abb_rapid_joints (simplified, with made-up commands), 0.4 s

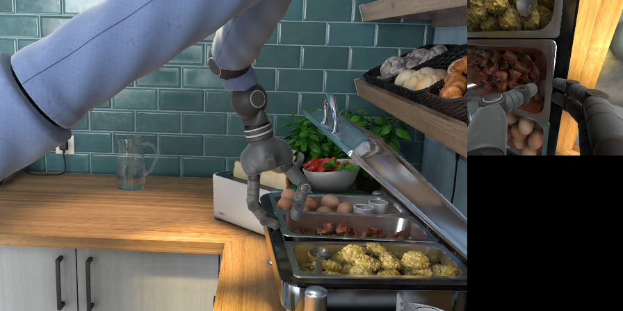R joints 132 29 -132 116 -68 9 28, 752 -231 236, 23 -21 -95, -72 62 -31, 27, tips 0 -26 176, 15 24 177, -15 24 177. Torso joints 738. Camera -125 -1016 612, 66 72 -21, 74 -67 2
MoveAbsJ [132.1,28.8,-131.9,115.6,-67.9,8.8,27.9], v10, fine, tool0;
g_MoveTo 27.4;
Set_thumb [0.0,-26.3,176.0];
Set_index [15.2,23.7,177.4];
Set_middle [-15.2,23.6,177.2];
Set_torso [737.8];

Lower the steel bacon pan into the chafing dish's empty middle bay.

MoveAbsJ [132.0,28.8,-131.9,115.5,-67.9,8.9,27.8], v10, fine, tool0;
g_MoveTo 75.3;
Set_thumb [0.0,-42.3,176.0];
Set_index [15.2,56.0,175.7];
Set_middle [-15.2,56.9,175.4];
